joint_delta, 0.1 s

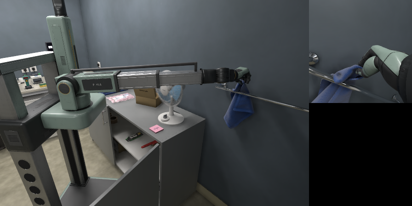R joints -1 94 190 192 71 -37 -73, 999 153 1203, 57 41 -71, 57 42 70, 0, tips 17 36 125, 21 53 126, 6 50 127, -13 47 122. Torso joints 706. Camera 564 -831 1479, -8 91 -40, 100 9 0

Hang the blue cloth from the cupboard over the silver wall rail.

R520485486486524485470500t503536483i498478490m498487493r500500500
